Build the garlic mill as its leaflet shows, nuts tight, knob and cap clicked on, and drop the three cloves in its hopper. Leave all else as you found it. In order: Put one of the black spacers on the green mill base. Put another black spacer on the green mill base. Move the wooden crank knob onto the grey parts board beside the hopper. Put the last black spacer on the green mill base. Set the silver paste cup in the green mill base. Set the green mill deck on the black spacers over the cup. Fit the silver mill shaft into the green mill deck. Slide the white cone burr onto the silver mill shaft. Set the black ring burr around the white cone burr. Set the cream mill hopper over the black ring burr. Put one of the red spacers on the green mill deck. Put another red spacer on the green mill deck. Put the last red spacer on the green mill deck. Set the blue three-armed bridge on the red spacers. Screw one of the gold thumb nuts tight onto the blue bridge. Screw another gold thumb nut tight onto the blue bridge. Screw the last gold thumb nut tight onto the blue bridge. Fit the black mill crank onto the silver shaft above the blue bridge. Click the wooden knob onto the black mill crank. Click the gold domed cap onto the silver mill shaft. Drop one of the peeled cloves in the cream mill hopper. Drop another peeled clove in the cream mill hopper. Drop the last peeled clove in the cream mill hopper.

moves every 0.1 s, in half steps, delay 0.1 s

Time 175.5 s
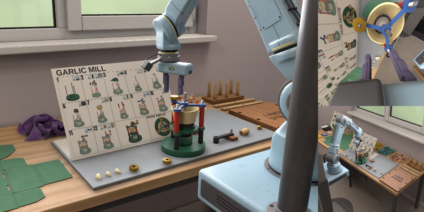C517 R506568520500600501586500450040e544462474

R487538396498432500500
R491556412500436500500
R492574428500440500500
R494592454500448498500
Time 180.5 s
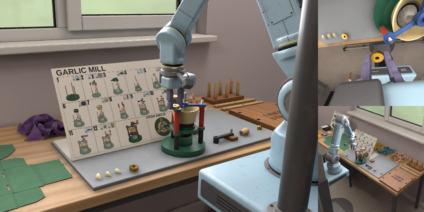C517 R510571501500600501576500565027e551458473

R546418539500436498500
R545420537500436500500
R543420538500438500500
R543424536500438500500
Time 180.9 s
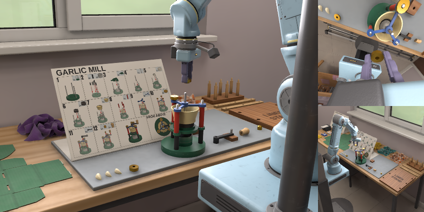C517 R520553509500600500538500593027e566452467

R543424536500438500500
R545420537500438500500
R543422538500438500500
R540436534500436500500
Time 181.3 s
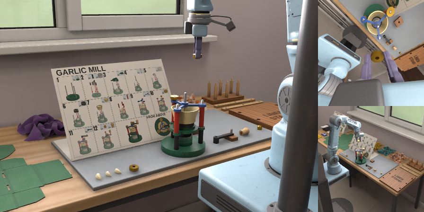C517 R530536517500600500493500600027e574449460

R538450533500434500500
R530478526500434500500
R523510520500436500500
R515548513500436500500
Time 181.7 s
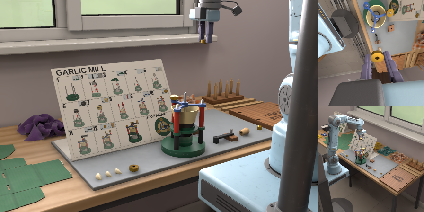C517 R537528523500600500447500585027e577449458

R508578507500436500500
R500596502502436500500
R500604500502434500500
R500604500500438500500e499520568
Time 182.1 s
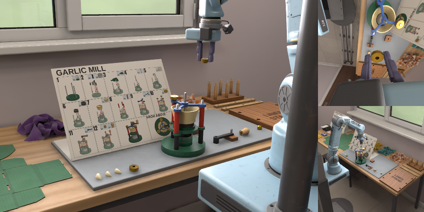C517 R539546524500600500413500550027e576451465

R500596500500446502500
R500576500500462502500
R500548498500482500500
R500526498500494500500
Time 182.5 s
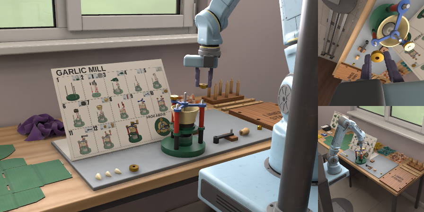C517 R539564524500600500402500518027e576455479

R500510500
hold
hold
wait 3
R498514500
